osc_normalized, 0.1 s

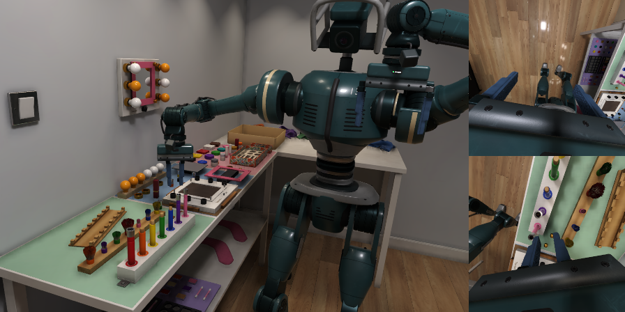R 319 -428 159, 8 7 -99, 66 -75 0, 26. L 379 173 438, 0 0 -100, 0 -100 0, 110. Base. Camera 1166 225 556, -85 -45 -27, -48 88 5

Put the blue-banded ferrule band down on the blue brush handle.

[-0.104, -0.117, -0.007, 0.013, -0.016, -0.086, 0.53, 0.000, 0.000, 0.000, 0.000, 0.000, 0.000, -1.00, 0.000, 0.000, 0.000]
